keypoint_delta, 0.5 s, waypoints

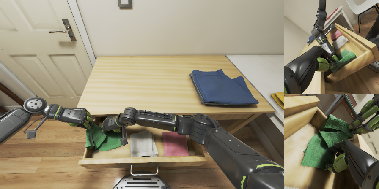R -167 641 282, -5 99 15, -100 -5 0, 41, tips 15 19 124, 21 75 125, 4 75 125, -13 76 122, -28 78 109. L -264 540 259, 25 97 5, -97 25 1, 0, tips 16 -40 126, 22 -54 126, 1 -51 127, -13 -47 122, -28 -49 110. Base. Head 0 49. Camera 1346, 0 75 66, 100 0 0

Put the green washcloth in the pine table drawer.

R500509502495499499504499499t500500500i500499500m500500500r500500500l500500500 Lt504460479i497523489m504512493r500500500l500500500 B500500500 E500500
